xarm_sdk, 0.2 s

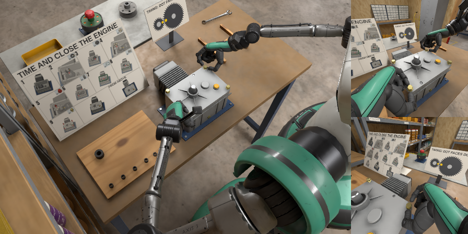R 516 -97 1001, -15 55 -82, 97 24 -1, 11, tips 18 29 107, 17 66 107, 6 43 74, -10 40 66, -22 39 59. L 389 89 1000, -15 -55 -82, -97 26 1, 11, tips 18 -28 106, 18 -64 107, 6 -44 74, -10 -40 66, -22 -39 59. Base. Camera 5 471 1926, 39 -32 -87, -63 -78 0
right.set_servo_cartesian([516.1, -97.0, 1000.7, -179.4, -34.6, 103.7])
right.set_gripper_position(97)
right.move_thumb(17.9, 28.6, 106.7)
right.move_index(17.4, 66.0, 107.4)
right.move_middle(6.5, 43.1, 73.6)
right.move_ring(-10.3, 40.1, 66.0)
right.move_little(-21.6, 39.2, 59.2)
left.set_servo_cartesian([389.1, 89.5, 999.8, 179.6, -34.8, -104.8])
left.set_gripper_position(95)
left.move_thumb(17.7, -28.2, 106.1)
left.move_index(17.9, -64.4, 106.7)
left.move_middle(6.3, -43.6, 74.0)
left.move_ring(-10.2, -40.4, 66.2)
left.move_little(-21.6, -39.2, 59.4)
base.move(0.0, 0.0, 0.0)

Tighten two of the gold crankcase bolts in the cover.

right.set_servo_cartesian([515.6, -96.9, 1001.2, -179.7, -35.0, 105.4])
right.set_gripper_position(105)
right.move_thumb(17.0, 27.7, 105.7)
right.move_index(17.3, 65.9, 107.4)
right.move_middle(6.5, 43.2, 73.8)
right.move_ring(-10.4, 40.8, 65.2)
right.move_little(-21.4, 39.9, 58.9)
left.set_servo_cartesian([389.8, 89.5, 998.6, 179.5, -35.3, -112.0])
left.set_gripper_position(107)
left.move_thumb(17.8, -27.7, 106.6)
left.move_index(16.8, -67.0, 108.8)
left.move_middle(6.3, -43.2, 73.6)
left.move_little(-21.6, -39.1, 59.8)
